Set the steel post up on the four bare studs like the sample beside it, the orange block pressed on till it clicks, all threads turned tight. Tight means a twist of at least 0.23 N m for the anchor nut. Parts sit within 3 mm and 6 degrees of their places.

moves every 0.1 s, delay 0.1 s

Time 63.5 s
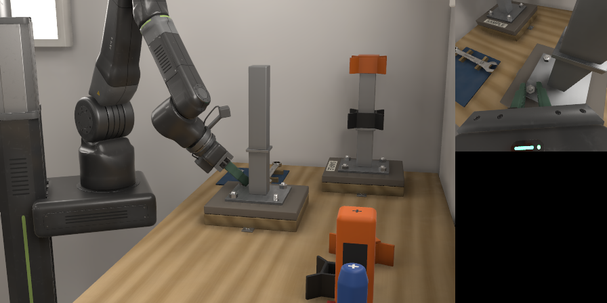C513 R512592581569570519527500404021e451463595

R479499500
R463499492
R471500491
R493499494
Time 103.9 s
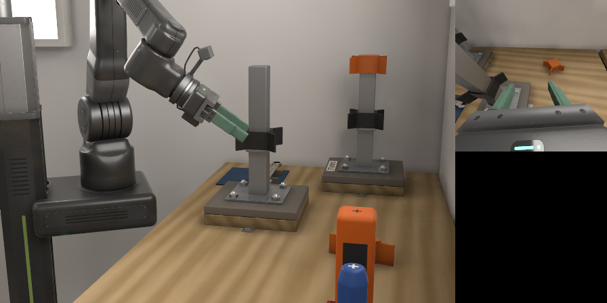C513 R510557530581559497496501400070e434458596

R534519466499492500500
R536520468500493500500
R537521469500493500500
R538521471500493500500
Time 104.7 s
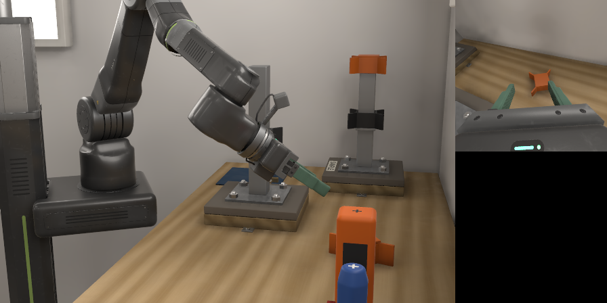C513 R543577504579559515518501402070e461485562

R533523487499497499500
R524520492499498499500
R513511497
R504503500500500500500
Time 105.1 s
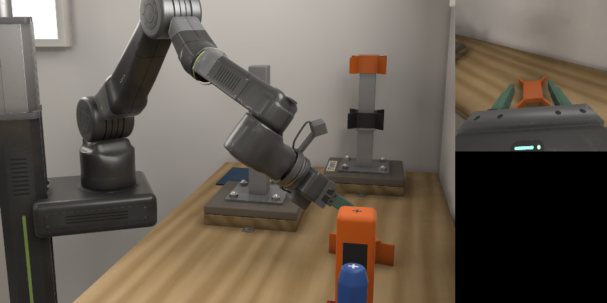C513 R555586499579559518522500403070e469497556

hold
hold
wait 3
R498498501
hold
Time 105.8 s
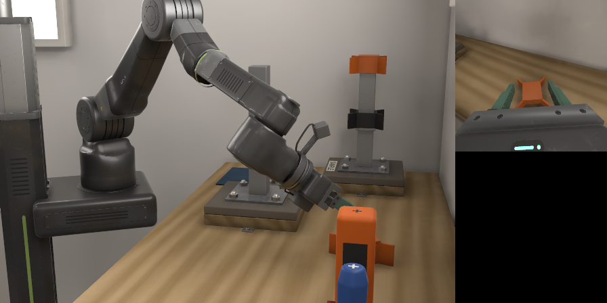C513 R554585499579559518522500402070e469496556

hold
hold
R505508502
R510517503
R512524504
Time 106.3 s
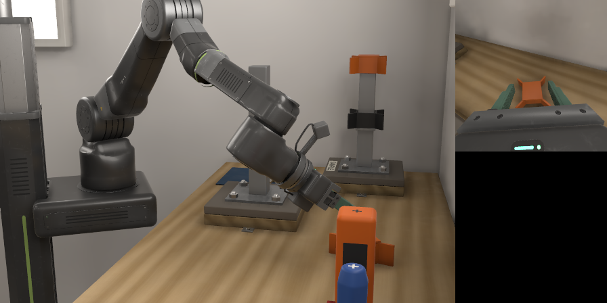C513 R556588500579559518522500402070e471499556

R510525503
R505522503
R501514502
R500505501
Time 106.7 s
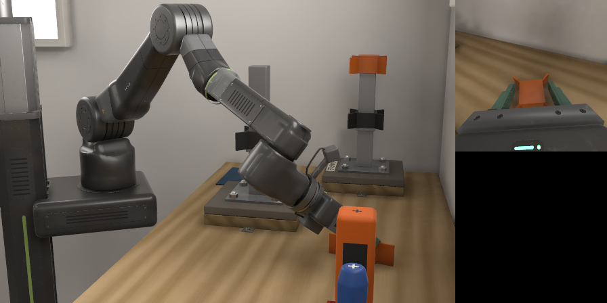C513 R560598501579559518522500402070e474504553

hold
R499500501
hold
R499499500500501500460
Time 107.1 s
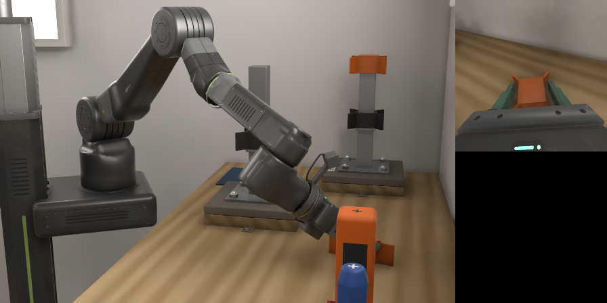C513 R560599501579559518522500402070e474505553

R499499500500501500460
R499499501500500500460
hold
hold
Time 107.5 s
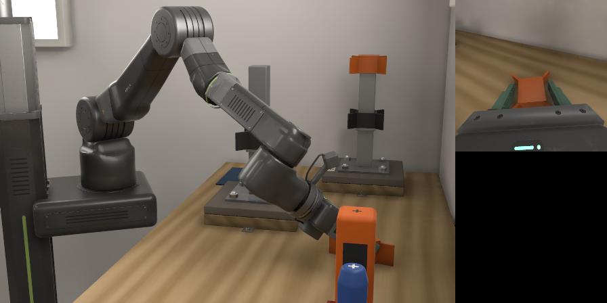C513 R560599501579559518522500402064e474505553

R500499501500500500460
R500497501500500500490
R500491501500500500490
R499482501500500500490
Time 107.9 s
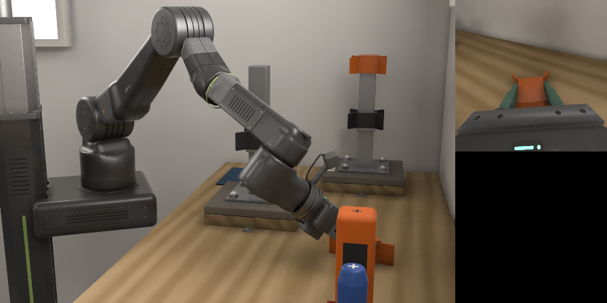C513 R560598501579559518522501402051e474504554

R497471502500501500500
R494461503500503500500
R489454505500504500500
R485450508499504500500
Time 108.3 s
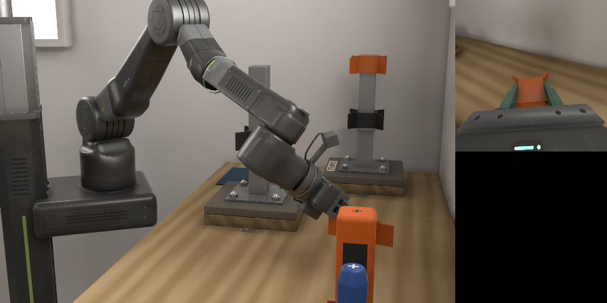C513 R558585501579559515519501402051e470493560

R482450511499505500500
R480452513500505500500
R479454515501505500500
R478455517500506500500
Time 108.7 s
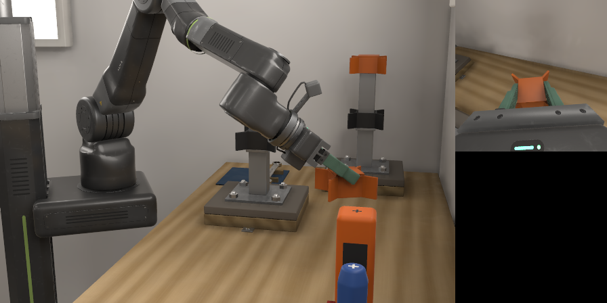C513 R549561507580559508510500401051e460478572

R477455520500506500500
R477456522500506500500
R477458524500506500500
R477460526500506500500
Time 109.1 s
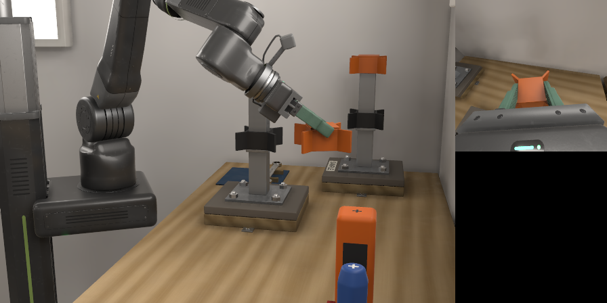C513 R540545515581559501501500400051e448464588

R477461527500506500500
R478461529500506500500
R479463531500506500500
R480464533500506500500
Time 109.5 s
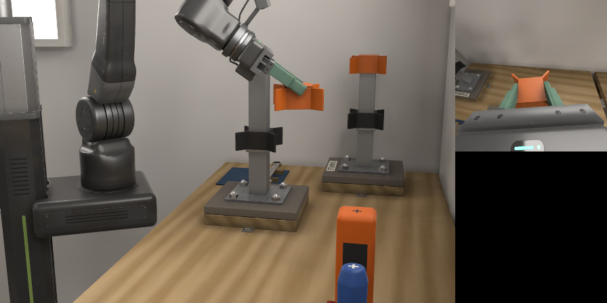C513 R529526528580559492491500400051e434456606

R481466536500506500500
R482468538500506500500
R484471541500505500500
R486474543500505500500
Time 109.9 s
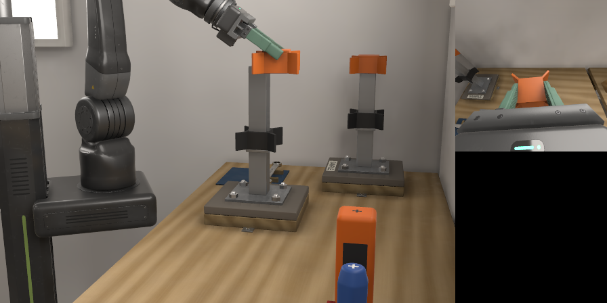C513 R522513542580559486483500402051e419453625

R488481546500505500500
R490490546500504500500
R495506536500503500500
R498517522501502500500
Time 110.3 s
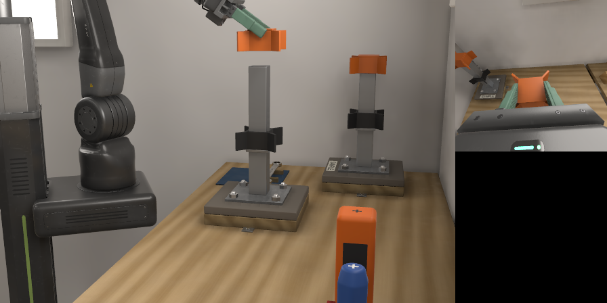C513 R517507562579559480476500403051e403454635

R500514509501501500500
R500505502
hold
hold
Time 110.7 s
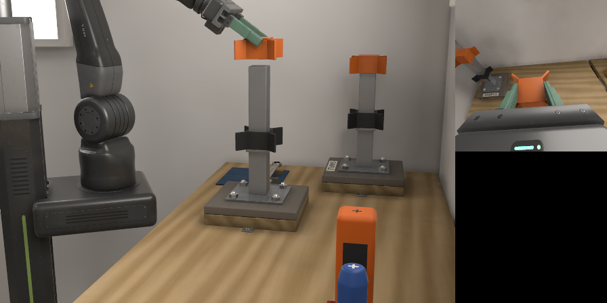C513 R517512565578559480474500403051e401454635

hold
R501500501
R501501501
R501501500
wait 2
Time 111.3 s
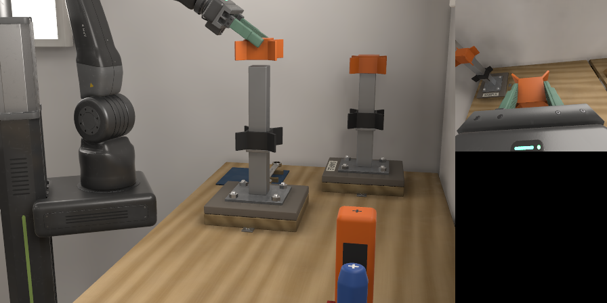C513 R517512565578559480475500403051e402454635

hold
R500505501
R499511501
R499515501
R500516500
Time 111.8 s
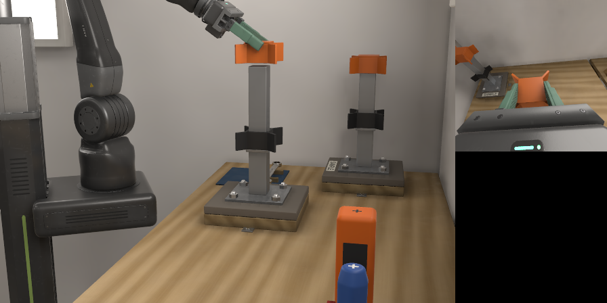C513 R517515565578559480475501403051e403454635

R500522500
R500525501
R500521501
R500515500
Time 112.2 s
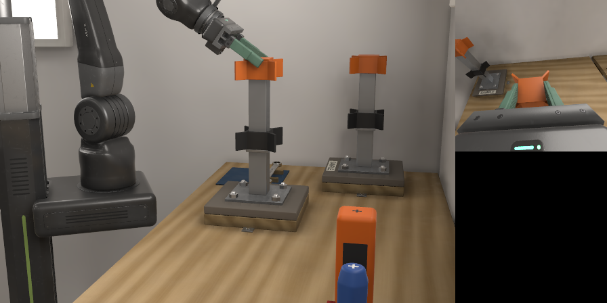C513 R517525565578559480474500403051e406453633

R500514501500500501500
R500518501
R500518501
R500518501
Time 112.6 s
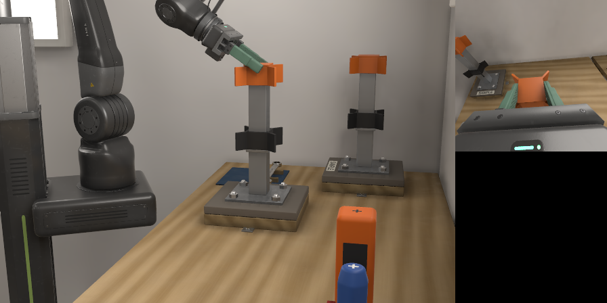C513 R517525565579557479474500403051e406453633

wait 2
R500513501
R500508501
R500503501
R500499501
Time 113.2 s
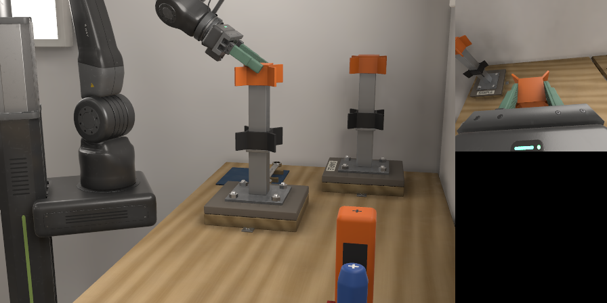C513 R517525565579558479474500403051e406454633

R500498501
hold
hold
R500498501501500502525
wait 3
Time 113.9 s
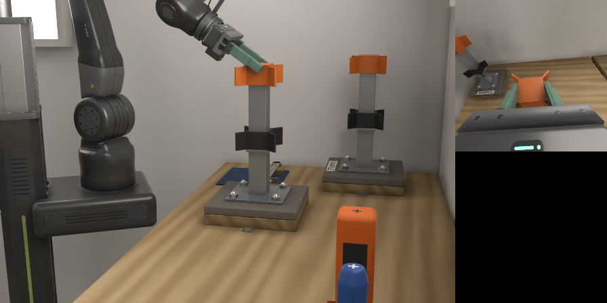C513 R517525565579558479474500403051e405453633

hold
hold
hold
hold
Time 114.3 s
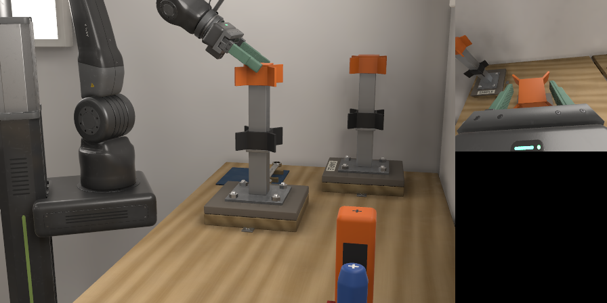C513 R517525565578559479474500403076e405453633

R497498501
R492494502
R484488505
R478482507
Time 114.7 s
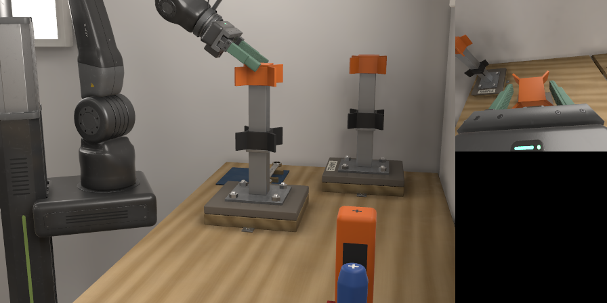C513 R515523566578559479474500403076e402454636

R473476508
R471472508
R474473507
R480478506
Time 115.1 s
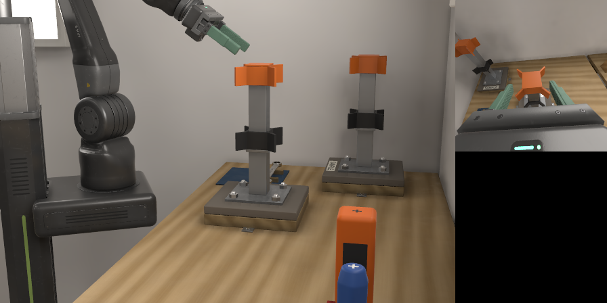C513 R501511569578559479474500403076e390458645

R488486504
R496494502
hold
hold
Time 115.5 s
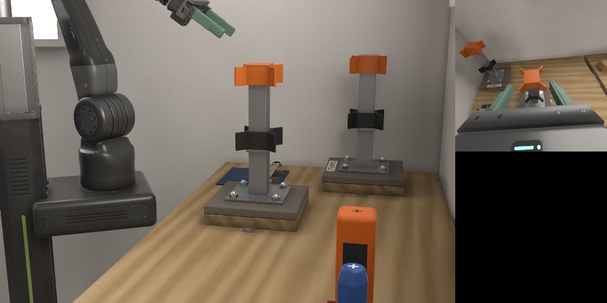C513 R498507570578559479474500403076e387459648

hold
hold
hold
hold
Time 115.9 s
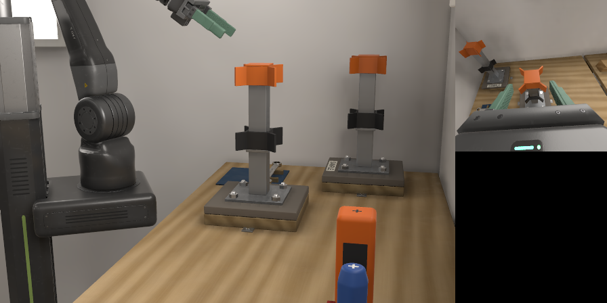C513 R498507570578559479474500403076e387459648

hold
hold
hold
hold
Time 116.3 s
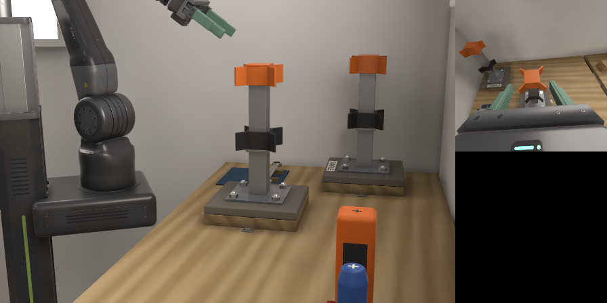C513 R498507570578559479474500403076e387459648

done
